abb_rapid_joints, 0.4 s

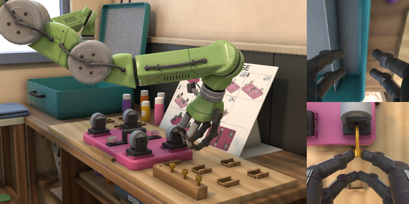R joints 30 31 16 51 149 140 102, 550 -362 85, 1 43 -90, 100 -1 0, 7, tips 19 -12 146, 18 12 146, -18 4 143, -18 -6 143. L joints 23 34 36 32 135 127 -159, 607 424 156, 0 0 -100, -1 -100 0, 43, tips 18 30 146, 18 -29 146, -18 -29 146, -18 29 146. Torso joints 758. Base. Camera -134 -1233 404, 53 83 -19, 84 -54 0
T_ROB_R: MoveAbsJ [30.4,30.8,15.6,51.1,149.5,140.2,101.6], vmax, fine, tool0;
T_ROB_R: g_MoveTo 7.3;
T_ROB_R: Set_thumb [18.5,-11.7,145.7];
T_ROB_R: Set_index [18.4,11.7,146.2];
T_ROB_R: Set_middle [-18.4,4.3,143.1];
T_ROB_R: Set_ring [-18.4,-6.0,143.0];
T_ROB_L: MoveAbsJ [23.4,34.2,35.9,31.8,134.7,127.3,-159.2], vmax, fine, tool0;
T_ROB_L: g_MoveTo 42.9;
T_ROB_L: Set_thumb [18.2,29.5,146.4];
T_ROB_L: Set_index [18.4,-29.3,146.4];
T_ROB_L: Set_middle [-18.4,-28.8,146.1];
T_ROB_L: Set_ring [-18.4,28.6,146.3];
Set_torso [757.6];
Set_base [0.0,0.0,0.0];

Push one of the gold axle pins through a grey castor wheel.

T_ROB_R: MoveAbsJ [29.9,29.8,16.1,52.0,149.2,140.8,101.9], vmax, fine, tool0;
T_ROB_R: g_MoveTo 0.0;
T_ROB_R: Set_thumb [18.5,6.1,136.8];
T_ROB_R: Set_index [18.4,-16.2,130.3];
T_ROB_R: Set_middle [-18.4,-14.6,132.2];
T_ROB_R: Set_ring [-18.4,12.8,133.1];
T_ROB_L: g_MoveTo 43.1;
T_ROB_L: Set_index [18.4,-29.4,146.3];
T_ROB_L: Set_middle [-18.4,-28.4,146.1];
T_ROB_L: Set_ring [-18.4,28.7,146.2];
